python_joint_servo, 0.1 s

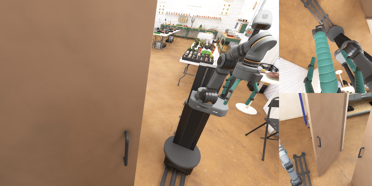R joints -2 -17 3 59 -74 164 -55, 443 83 1271, 0 0 -100, 0 -100 0, 127. Torso joints 763. Base. Camera 1205 -145 1642, -79 -32 -52, -42 91 8
arm.servo_j([-0.035, -0.292, 0.052, 1.029, -1.294, 2.860, -0.965])
arm.gripper.move(0.127)
torso.move(0.763)
base.move(0.000, 0.000, 0.000)

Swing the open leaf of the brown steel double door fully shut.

arm.servo_j([-0.053, -0.288, 0.112, 1.028, -1.386, 2.852, -0.990])
arm.gripper.move(0.087)
